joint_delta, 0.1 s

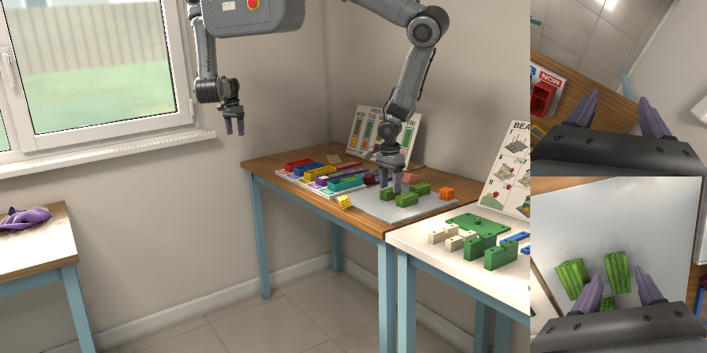R joints 7 63 -78 91 -20 -28 124, 159 -394 855, 0 0 -100, 49 87 0, 54. L joints -19 -9 26 111 -8 -90 -29, 285 360 994, 0 0 -100, 18 98 0, 66. Torso joints 719. Base. Camera -1297 -863 1400, 79 54 -30, 54 -84 -9

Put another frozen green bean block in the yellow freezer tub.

R499496500495502501498476 B500500500
